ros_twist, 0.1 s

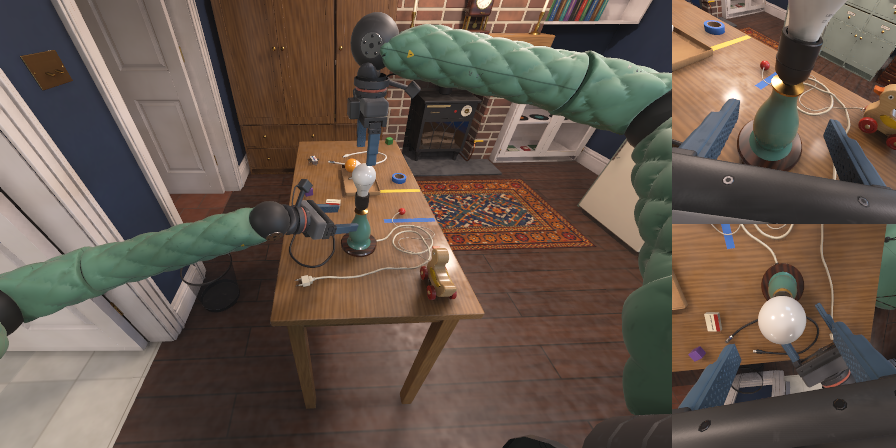R 697 -219 311, 0 0 -100, -100 8 0, 90. L 680 -164 132, 29 -89 -35, -95 -31 0, 83. Camera 146 -21 579, 74 -17 -65, -22 -97 0

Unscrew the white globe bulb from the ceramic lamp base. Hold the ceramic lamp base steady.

right_twist: {linear: {x: 0.000, y: 0.000, z: 0.000}, angular: {x: 0.00, y: 0.00, z: 0.00}}
right_gripper: {position: 0.090}
left_twist: {linear: {x: 0.000, y: 0.000, z: 0.000}, angular: {x: 0.00, y: 0.00, z: 0.00}}
left_gripper: {position: 0.083}
